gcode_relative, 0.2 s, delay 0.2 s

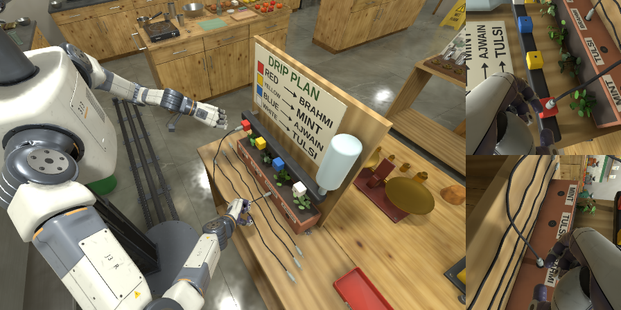R 489 -223 90, 76 -10 -64, 13 99 0, 12, tips 17 28 107, 17 67 108, 6 44 74, -10 40 66, -21 39 59. L 502 114 278, 67 34 -66, -46 89 0, 12, tips 17 -28 107, 18 -67 108, 6 -44 74, -10 -40 66, -21 -39 59. Base. Camera 342 -554 885, 18 61 -77, 94 -34 -5

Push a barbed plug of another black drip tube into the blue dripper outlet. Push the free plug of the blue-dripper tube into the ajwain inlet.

T1 G91 G1 X-0.9 Y-44.3 Z4.6 A0.1 B0.0 C-6.7 S12.6
T2 G91 G1 X-18.6 Y15.2 Z-26.8 A0.1 B-0.1 C7.2 S12.1
